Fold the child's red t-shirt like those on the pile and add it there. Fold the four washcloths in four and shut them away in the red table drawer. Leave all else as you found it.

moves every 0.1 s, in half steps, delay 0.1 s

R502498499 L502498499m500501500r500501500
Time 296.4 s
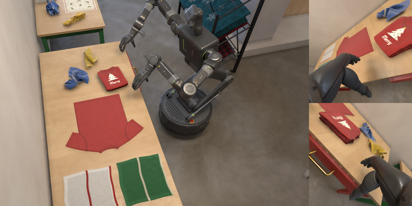C552 R465885693500600500415500447096t515488623i521606624m504606625r487607622l472604602e521817775 L493872585500600500585500553096t515512623i521394624m504394625r487393622l472396602e572848550

R506496494t500503501i500498501m500499500r500499500l500499500 L506498499t500497501i500502501l500501500
R508492486t500508502i500496501m500498500r500496500l500497502 L513496499t500492502i500504501m500502500r500504500l500503501
R511488475t500501500i500499500m500499500 L521494497t500499500i500501500m500501500l500502501
R513486467t500514503i500493502m500494500e476558495 L526494497t500486503i500507502m500507500
R514486464t500501500i500497500m500496500r500497500e473544490 L530494496t500499500i500503500m500504500r500503500l500502502
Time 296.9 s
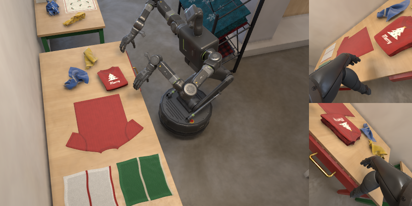C552 R467884690500600500415500447096t515493624i521603625m504605625r488603622l472602604e519821775 L495871584500600500585500553096t515507624i521397625m504395625r488397622l472398603e573848549

R516484463t500501500i500497500m500495500r500497500l500498501e475490480 L533494497t500497501i500503501m500500501
R517482458t500503500i500498500m500500501r500495500l500496502e474436467 L535494496t500505499i500498499m500501500r500501500l500501501
R518480452t500497499i500501500m500499500r500499500l500499500 L535494496t500501500i500500499m500501500r500503500
R518482452t500502500i500495500m500496500r500495500l500498501 L535494496t500488502i500506501m500505500r500505500l500504502
R518482455t500501499i500497499m500496499r500495500 L535492496t500500499i500502500m500502500r500503500l500502501
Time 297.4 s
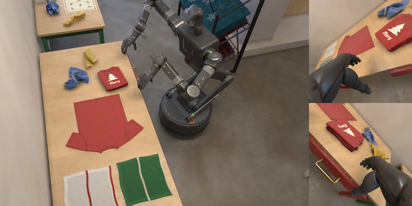C552 R470880679500600500415500447087t515496625i521597626m504599626r488598622l472599605e511813766 L503870584500600500585500553086t515503626i521402625m504400626r488402622l472400605e579849546

R518482455t500503500i500497500m500495500l501496502 L536494498t500497499i500505500m500504500r500505500l500504502
R518482455t500503500i500496500m500495500r500495500l501494503 L536494498t500504498i500502499m500504500r500504500l500504502
R518482455t500504500i500495500m500495500r500495500l500496502 L535494496t500499499i500503500m500505500r500505500l500504502
R518480455m500495500r500495500l500496502 L535492496t500497500i500504500m500505500r500504500l501504502
R519482457t500506500i500496500m500495500r500495500l500495501 L536492495t500496500i500505500m500505500r500505500l501504502e525486483
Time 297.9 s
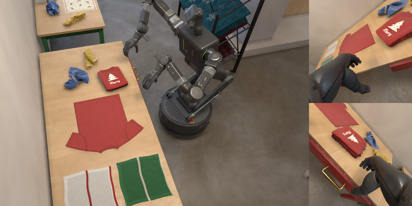C552 R474877668500600500415500447073t515502625i521590625m504591625r488589622l472592608e507801755 L511869583500600500585500553078t515500624i521408626m504407626r488408622l472407608e584849543

R520482456t500503500i500495500m500495500r500495500 L536492498t500495500m500505500r500504500l500504501e527480479
R519482457t500506500i500495500m500495500r500495500l500494500 L535492496i500504500m500505500r500505500l500504501e527476482
R518482455t500503500i500495500m500495500r500496500l500496500 L535494496t500496500i500505500m500505500r500504500l500503500e524486486
R516482456t500506500i500495500m500495500r500495500l500495500 L535494496t500496500i500505500m500505500r500505500l500501499e525490488
R518484455t500503500i500495500m500495500r500496500 L535494496t500496500i500505500m500505500l499499499e527482487
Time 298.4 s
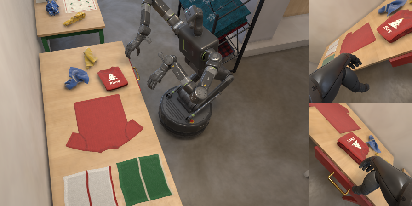C552 R478873657500600500415500447059t515509625i521583625m504584625r488582622l473584609e504793743 L520868582500600500585500553063t515494625i521415625m504415626r488415622l474417611e590845539

R516482456t500506500i500495500m500495500r500495500l500495500 L536492498t500496500i500505500m500505500r500505500l499497498e530474485
R517482458t500503500i500495500m500495500r500496500l500496500 L536494498t500496500i500504500m500505500e529480486
R517482458t500507500i500495500m500495500r500495500l500495500e488492460 L536494498t500496500i500505500m500505500r500505500l499500498
R519482457t500504500i500495500m500495500r500495500l500496500e482506464 L533492497t500496500i500504500m500504500l499492498
R518482455t500507500i500495500m500495500r500495500l500494500e478512466 L533492497t500496500i500505500m500505500r500505500
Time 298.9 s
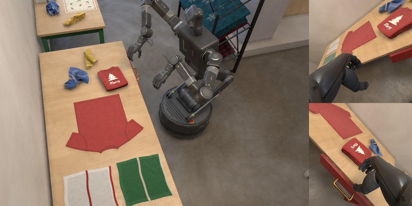C552 R482869647500600500415500447046t515515625i521576625m504577625r488576622l472577609e503788734 L527867581500600500585500553052t515488625i521422625m504422626r488421622l473418611e596841536

R516482456i500495500m500495500r500495500e480512465 L534494499t500495500i500504500
R515484459t500505500i500495500m500495500r500495500l500496500e481512467 L534494499t500495500i500504500m500504500r500504500
R513486467t500505500m500496500r500497500e484510472 L527494498t500495500
R510490478t500506499i500497500m500499500e488508479 L520496498t500496500
R506494490t500501500i500499500m500499500 L512496500t500495499i500503499m500502499
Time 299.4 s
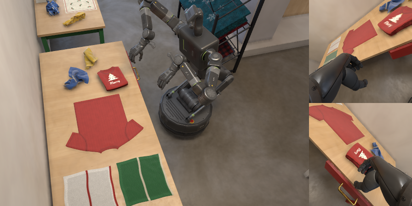C552 R485866637500600500415500447031t515523625i521569625m504569625r488569622l472571609e498791726 L534866580500600500585500553039t515481625i521427625m504427626r488427622l472410609e602841534

Rt500501500 Lt499500500i501500500m499500500
R503498501 Lt500499500i500499500m500499500l500508501
Lm500499500l500513501
Lt500499500
hold
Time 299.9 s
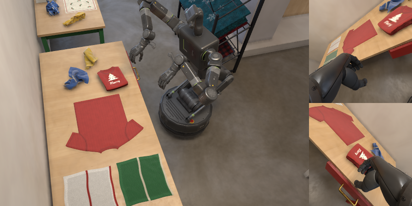C552 R485866636500600500415500447028t515525625i521568625m504569625r488569622l472571609e497791724 L535866580500600500585500553037t515479624i521427625m504427625r488427622l473422610e603840534

R501496502 Ll500503499
L501496502
R501496502
hold
L503498501
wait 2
B502503499
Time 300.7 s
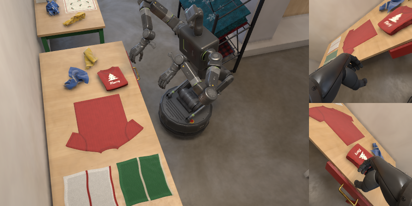C552 R485865636500600500415500447028t515525625i521568625m504569625r488569622l472571609e497791725 L535865580500600500585500553036t515479624i521427625m504427625r488427622l473425609e603840534

B507508496
R502498499 B514516491
B521524488
B527532484
B532538481
